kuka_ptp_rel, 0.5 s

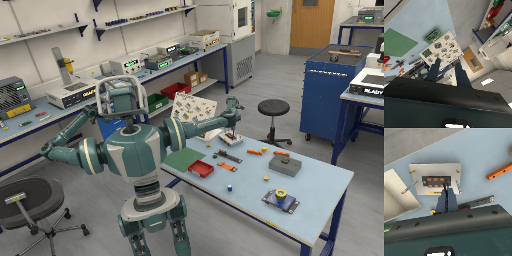R joints 45 84 -49 60 88 -85 -138, 352 -683 904, 0 0 -100, -92 -39 0, 3. L joints 78 46 -58 115 80 -59 -37, 501 54 1140, 49 -68 -55, 76 3 65, 36. Torso joints 388. Base. Camera -1157 7 1883, 84 -22 -50, -32 -94 -12

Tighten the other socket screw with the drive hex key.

R: PTP_REL {A1 -0.28, A2 -0.09, A3 -0.08, A4 -0.11, A5 0.12, A6 0.36, A7 1.95}
R: GRIP(0.4)
